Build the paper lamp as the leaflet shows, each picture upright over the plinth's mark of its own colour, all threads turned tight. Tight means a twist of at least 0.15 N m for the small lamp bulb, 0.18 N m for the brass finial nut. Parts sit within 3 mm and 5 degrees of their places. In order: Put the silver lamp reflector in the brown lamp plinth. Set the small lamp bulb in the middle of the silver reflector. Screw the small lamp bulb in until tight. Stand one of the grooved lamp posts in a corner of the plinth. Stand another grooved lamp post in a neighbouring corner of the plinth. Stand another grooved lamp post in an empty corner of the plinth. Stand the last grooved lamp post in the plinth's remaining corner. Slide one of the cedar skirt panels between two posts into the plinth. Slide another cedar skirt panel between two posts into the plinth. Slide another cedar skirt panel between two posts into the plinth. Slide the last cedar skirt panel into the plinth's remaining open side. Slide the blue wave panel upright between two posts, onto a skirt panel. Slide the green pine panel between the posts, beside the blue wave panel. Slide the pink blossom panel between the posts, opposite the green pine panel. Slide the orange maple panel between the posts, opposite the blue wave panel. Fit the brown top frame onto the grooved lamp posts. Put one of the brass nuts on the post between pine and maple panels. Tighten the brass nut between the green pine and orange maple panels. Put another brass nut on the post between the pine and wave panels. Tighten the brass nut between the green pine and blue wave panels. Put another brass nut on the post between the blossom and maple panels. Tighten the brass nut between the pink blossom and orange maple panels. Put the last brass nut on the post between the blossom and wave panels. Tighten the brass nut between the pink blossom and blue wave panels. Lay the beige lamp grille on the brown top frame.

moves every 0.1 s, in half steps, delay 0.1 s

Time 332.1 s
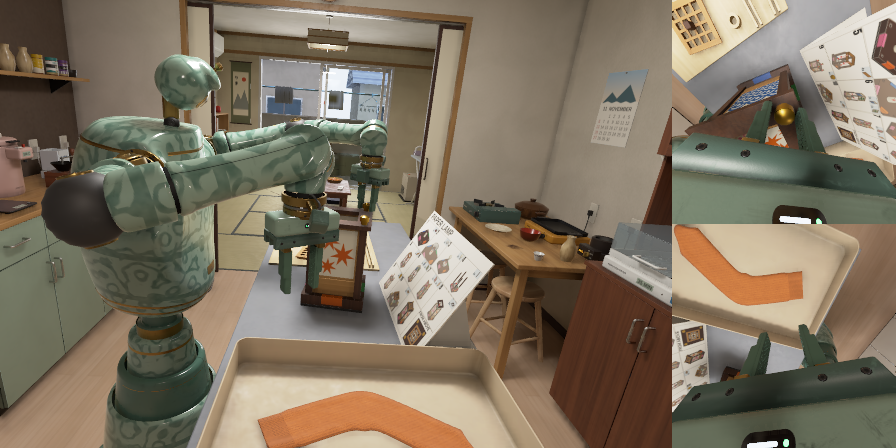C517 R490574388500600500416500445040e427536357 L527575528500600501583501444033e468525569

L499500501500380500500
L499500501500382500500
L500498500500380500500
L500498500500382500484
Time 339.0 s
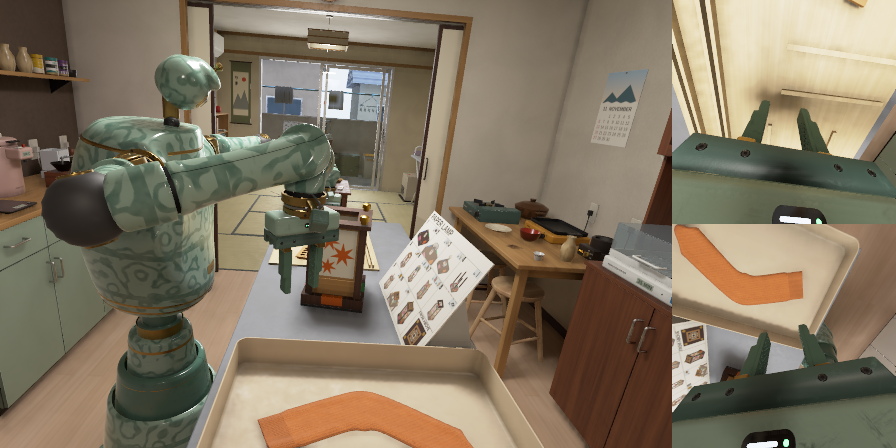C517 R490574389500600500416500445040e427536357 L494623634500600499400500507039e427544622

hold
hold
hold
hold
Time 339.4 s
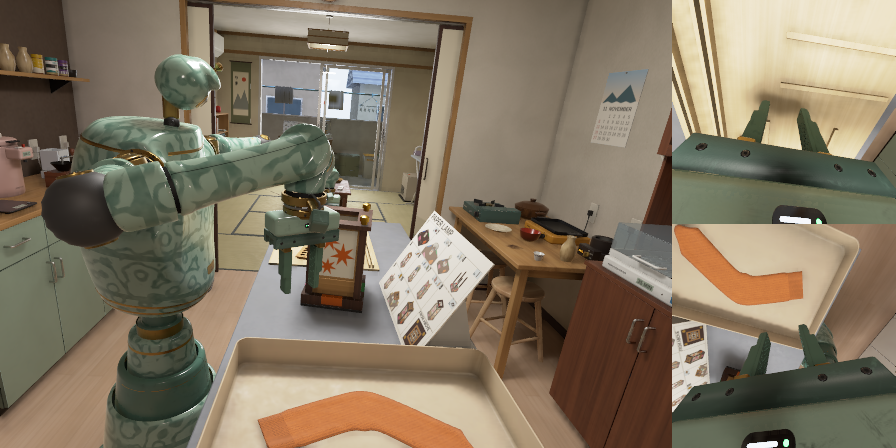C517 R490574388500600500416500445040e427536357 L494625637500600499400500506039e427545622

hold
B499504498
B498511494
B496521489
L498502504 B495530485
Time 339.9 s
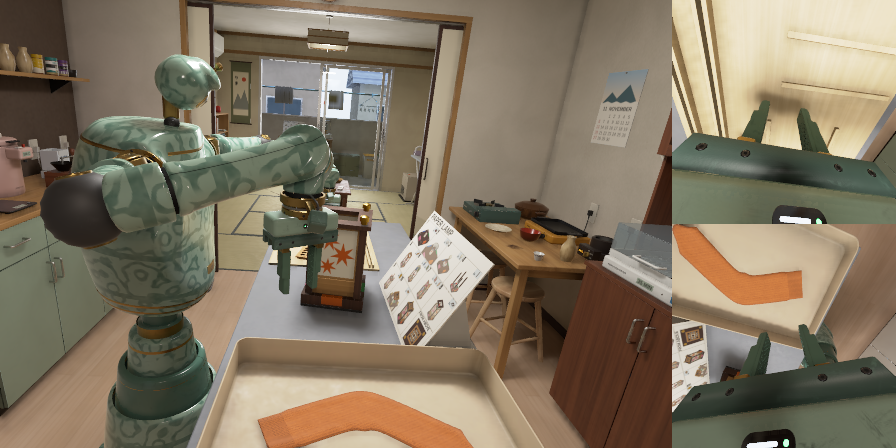C517 R489574389500600500416500446040e426536359 L494624637500600500400500507039e428545623

B493538481
B492543478
B492548475
B492549475
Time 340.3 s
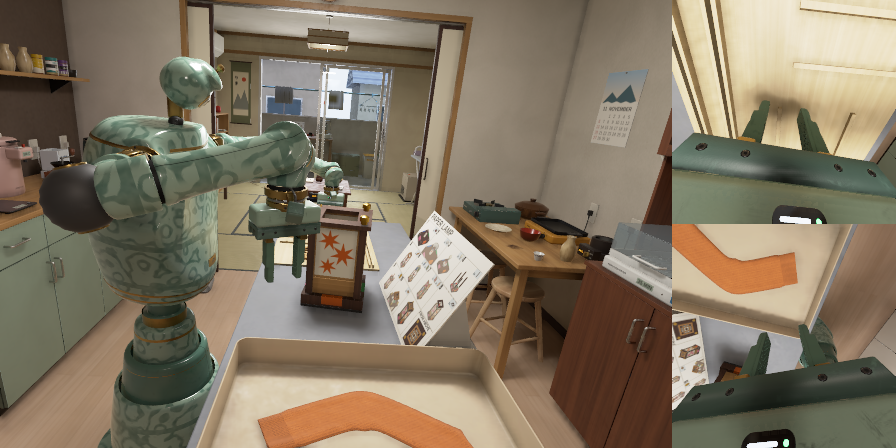C517 R480574399500600500413500451040e416536371 L499624646500600500401500512039e431545635

B491549475
B491547476
B493543478
B494535482
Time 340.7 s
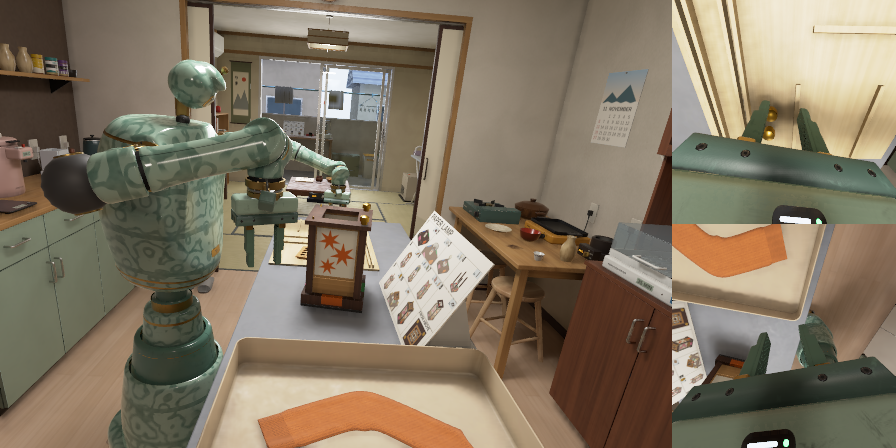C517 R470574412500600500410500457040e403536389 L506625658500600499402500519039e438545651

B495527486
B497518490
B498509495
hold
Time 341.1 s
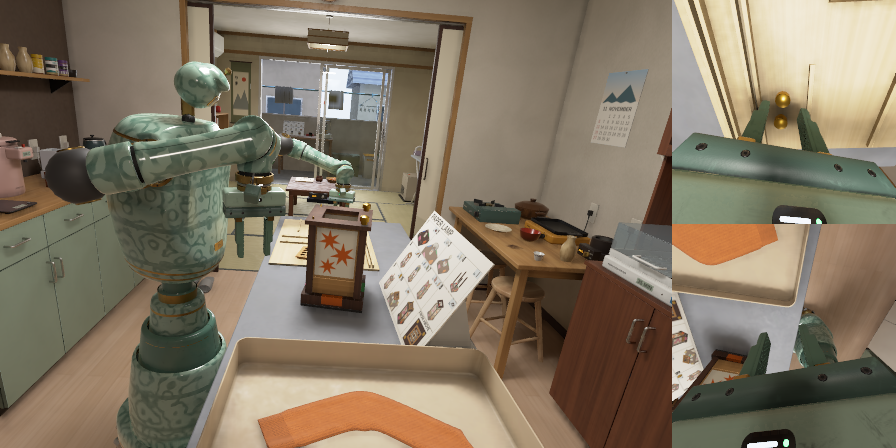C517 R464574420500600500408500461040e397536400 L510625664500600499403500523039e442545661

hold
hold
hold
L499514501500496500500
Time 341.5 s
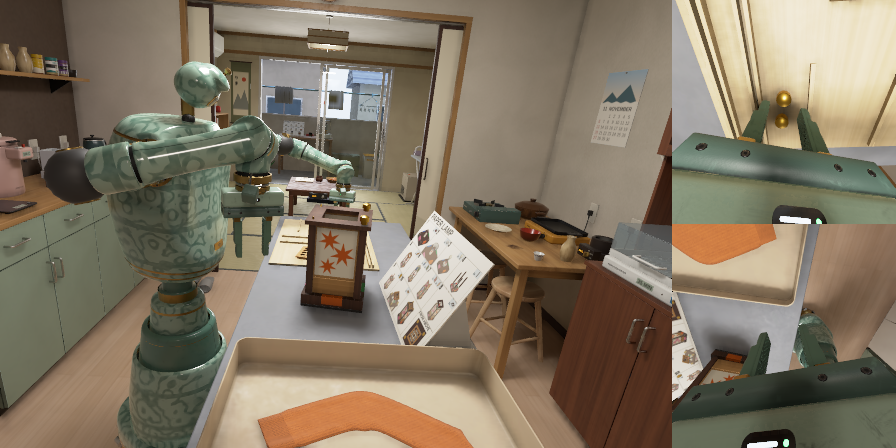C517 R463574420500600500408500461040e396536401 L511624664500600500403500524039e442545661

L499530501503492500500
L499548501504490502500
L501554501504490499500
L501546501
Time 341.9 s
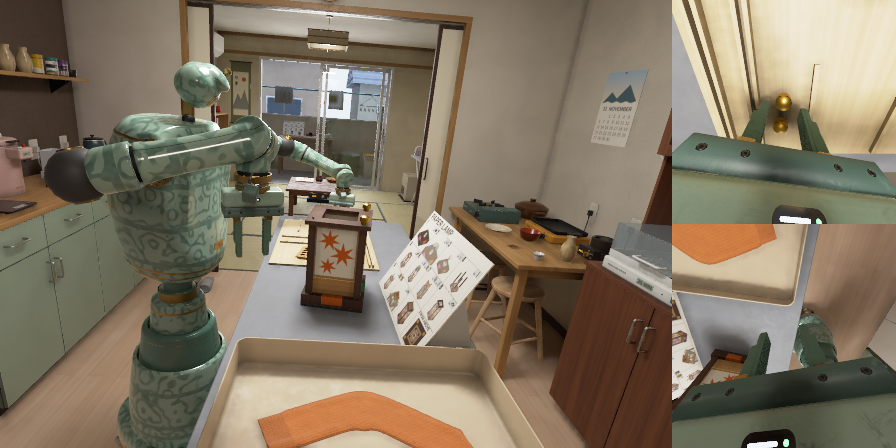C517 R463574420500600500408500461040e396536401 L510630664499600501402499519039e444547660

L499530501
L499514501500500500500
hold
hold
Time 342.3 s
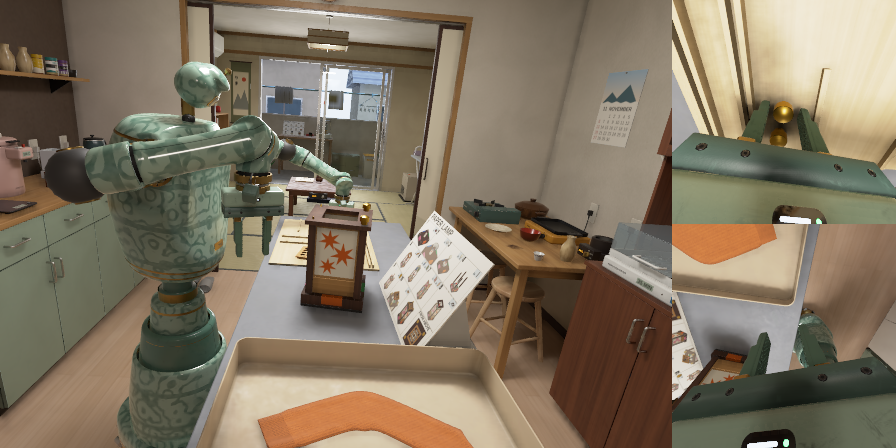C517 R463574421500600500408500461040e396536401 L510638665500600502401499517039e446551659

hold
L500498500500500500478
hold
hold
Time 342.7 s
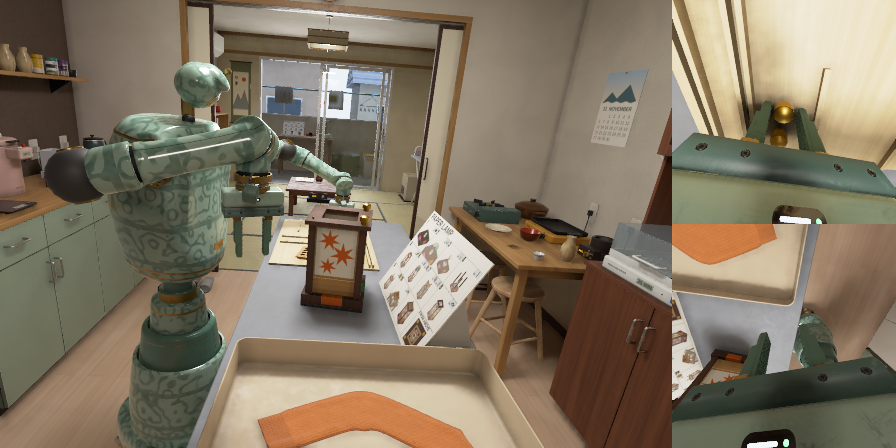C517 R463574421500600500408500461040e396536401 L511638665500600502401499517025e446551658

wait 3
L499488499500498500490
L496476493500496500500
L495456474500484500500
L491442453500470500500
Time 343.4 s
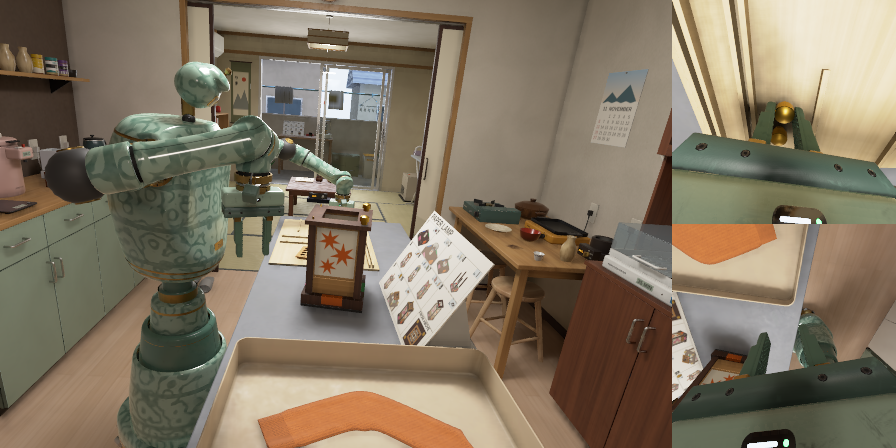C517 R463574421500600500408500461040e396536401 L511635664500600502401499515024e445549659

L488436423500452500500
L486438401499438501500
L486440389499430501500
L485440385499428501500
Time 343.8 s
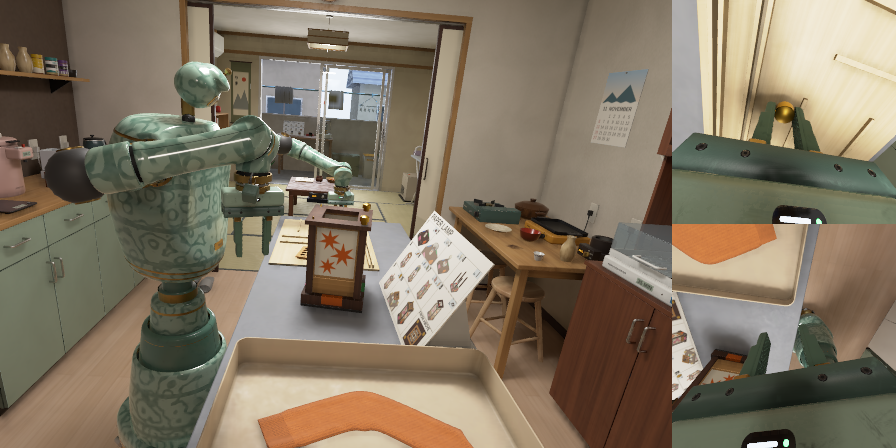C517 R463574421500600500408500461040e396536401 L509623650500600502401501483024e441544662

L483440384499428501500
L483440384499426501500e522474482
L482442385499426501500
L483442384499428501500
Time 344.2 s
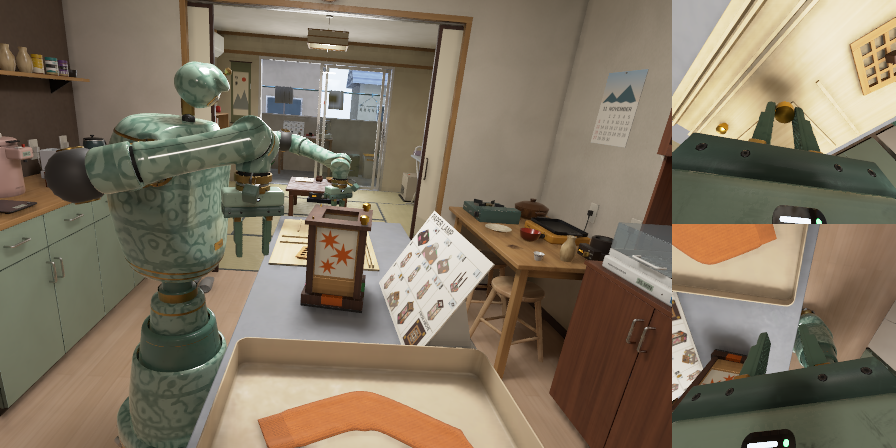C517 R463574421500600500408500461040e396535401 L506611626500600502423501436024e444540660

L483442386499428501500
L485440385499428501500
L483442386500428500500
L483442386501426501500
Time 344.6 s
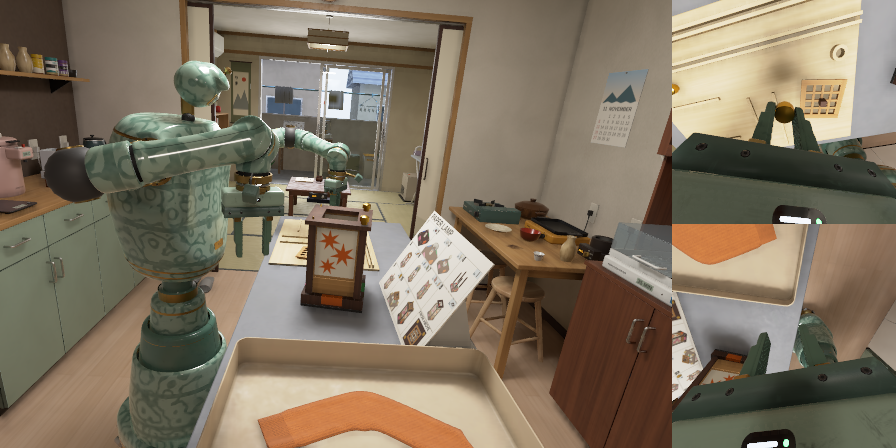C517 R463574421500600500408500461040e396535401 L503599602500600501465501406024e452535653

L485442388499428501500
L485442385499428501500
L485442388500428500500e544470425
L485442388500428500500
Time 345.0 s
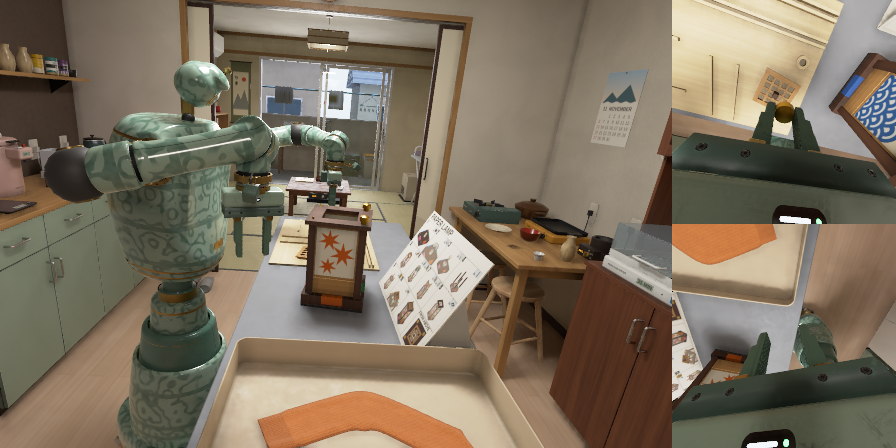C517 R463574421500600500408500461040e396535401 L500587578500600501517501401024e462531639

L485442388500428500500
L485442388500428500500
L485446388500426500500
L485452385499424499500
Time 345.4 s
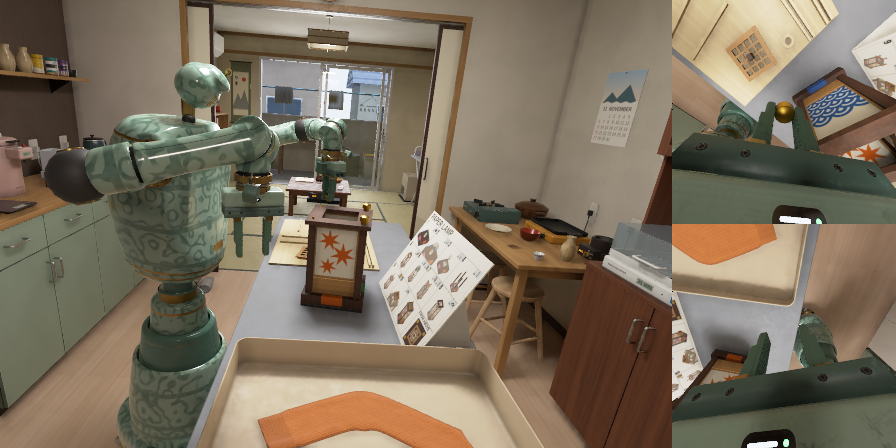C517 R463574420500600500408500461040e396536401 L497575555500600502564501423024e470525621

L485466382499424499500
L483476378499422499500
L484488375500422500500
L485494377497422500500
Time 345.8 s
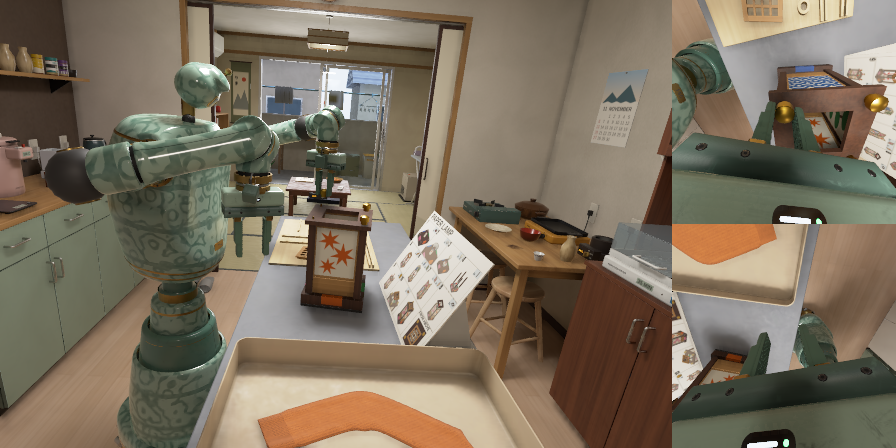C517 R463574421500600500408500461040e396536401 L494567529500600501595501469024e473522598

L485498379499422499500
L487498388499428499500
L490496413499446499500
L493498443499462499500
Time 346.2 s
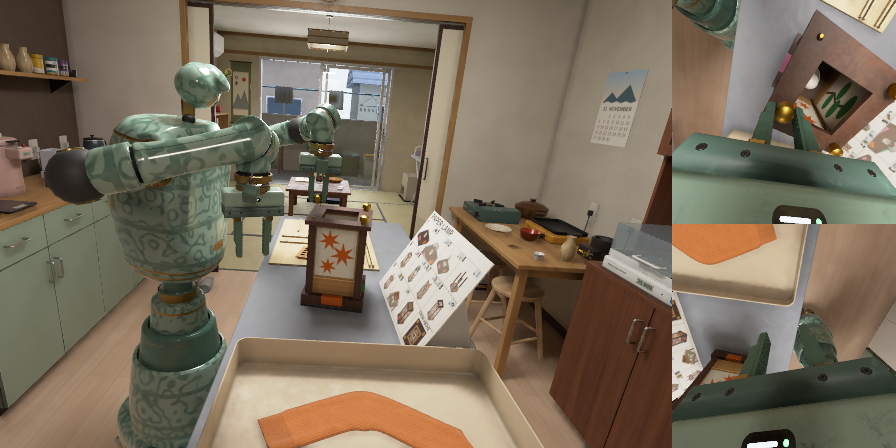C517 R463574420500600500408500461040e396536401 L491566504499600501597500523024e469523572

L498498474499480499500
hold
hold
hold
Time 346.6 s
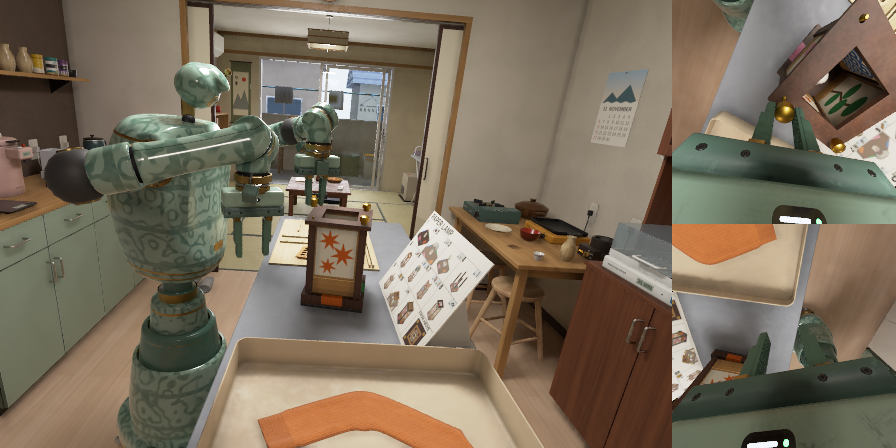C517 R463574420500600500408500461040e396536401 L490566497500600500592500540024e466523564

hold
hold
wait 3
L500504500500490500500
L500512500500480500500
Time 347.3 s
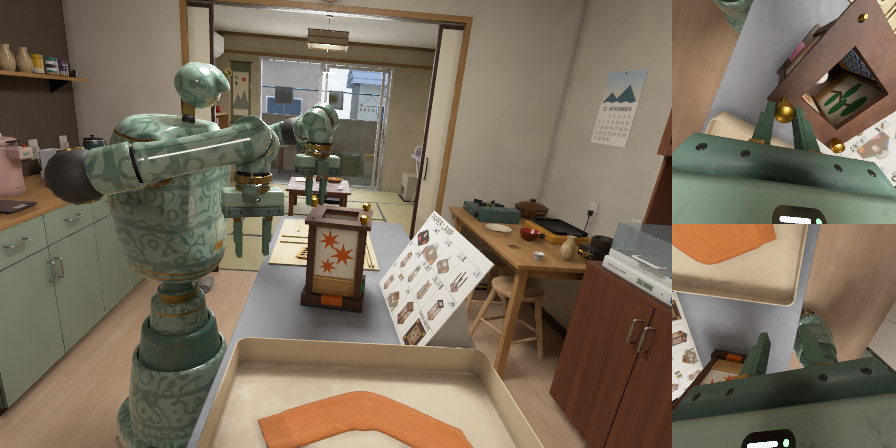C517 R463574420500600500408500461040e396536401 L490566497500600500592500540024e466523564

L500520500500472500500
L501522499499470499500
L500518497499478499500
L499512499500488500500
